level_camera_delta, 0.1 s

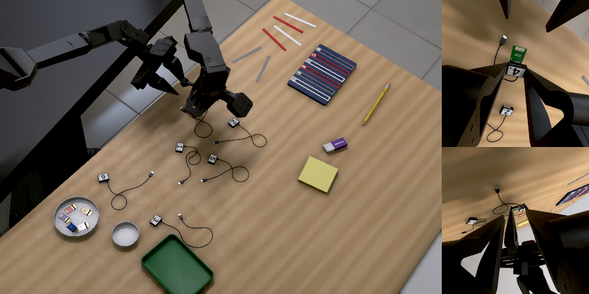R -15 1206 952, 70 67 -26, 50 -20 84, 31. L 39 1238 932, -12 95 29, 50 -20 84, 24. Camera 1279, 6 84 54, 100 -7 0

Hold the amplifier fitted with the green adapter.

R501501499 L500500500500500500490
